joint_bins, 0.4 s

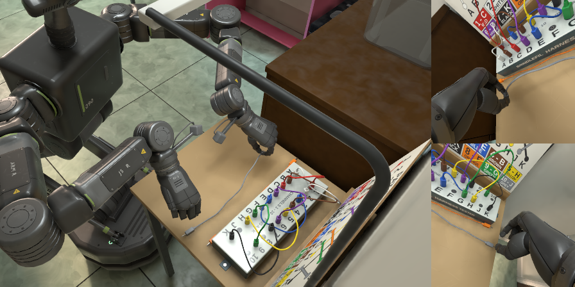R joints 108 44 -96 122 60 -99 107, 490 -191 109, 0 0 -100, 85 -53 0, 8, tips 15 30 125, 15 63 125, 6 44 75, -10 40 66, -21 39 59. L joints 99 27 -96 97 47 -80 70, 596 95 56, 5 19 -98, -100 5 -4, 0, tips 15 -37 124, 16 -60 125, 7 -45 63, -10 -42 56, -22 -42 51. Torso joints 176. Base. Camera 714 -543 900, -24 57 -79, 92 39 0

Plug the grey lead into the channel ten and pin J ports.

134 102 112 104 141 111 110 22 128 128 128 128 128 128 128 128 128 128 128 128 128 128 128 116 149 145 143 130 151 160 1 128 128 128 128 128 128 128 128 128 128 128 128 128 128 128 128 128 128 128
